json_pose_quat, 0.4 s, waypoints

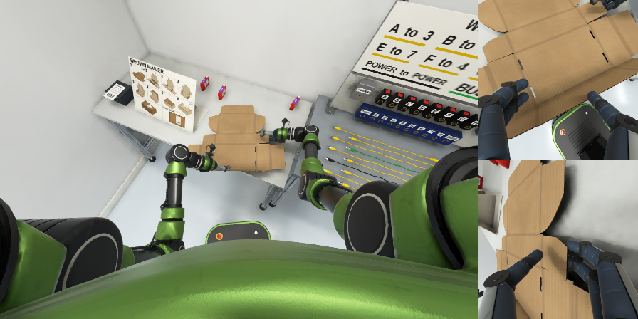R 617 -204 825, 39 54 -75, 0 -81 -58, 31, tips 0 -33 145, 12 21 147, -12 10 147. L 459 62 884, 39 -38 -84, -62 -78 6, 90, tips 0 54 145, 12 -53 147, -12 -53 147. Base. Camera 94 -6 1678, 42 -4 -91, -8 -100 0
{"right": {"position": [0.617, -0.204, 0.825], "rotation": [0.300, -0.933, 0.061, -0.188], "gripper": 0.031, "thumb": [0.000, -0.033, 0.145], "index": [0.012, 0.021, 0.147], "middle": [-0.012, 0.010, 0.147]}, "left": {"position": [0.459, 0.062, 0.884], "rotation": [0.121, 0.909, -0.305, 0.256], "gripper": 0.090, "thumb": [0.000, 0.054, 0.145], "index": [0.012, -0.053, 0.147], "middle": [-0.012, -0.053, 0.147]}, "base": [0.000, 0.000, 0.000]}

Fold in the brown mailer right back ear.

{"right": {"position": [0.615, -0.197, 0.824], "rotation": [0.326, -0.927, 0.038, -0.184], "gripper": 0.009, "thumb": [0.000, -0.018, 0.142], "index": [0.012, 0.010, 0.143], "middle": [-0.012, 0.000, 0.142]}, "left": {"position": [0.432, 0.010, 0.895], "rotation": [0.114, 0.763, -0.544, 0.330], "gripper": 0.091, "thumb": [0.000, 0.055, 0.146]}}
